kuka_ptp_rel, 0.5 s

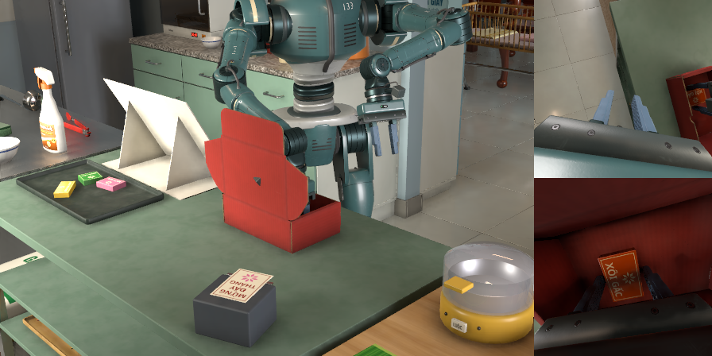R joints 69 23 -83 44 -102 76 -97, 601 -244 21, -1 0 -100, -88 -47 1, 67. L joints 93 13 -103 84 -109 71 -103, 556 12 165, 40 1 -92, 1 -100 -1, 32. Torso joints 495. Base. Camera 2217 -669 777, -91 21 -36, 23 97 -3

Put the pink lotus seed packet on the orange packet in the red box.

R: PTP_REL {A1 3.30, A2 3.30, A3 0.39, A4 6.59, A5 0.64, A6 4.29, A7 2.91}
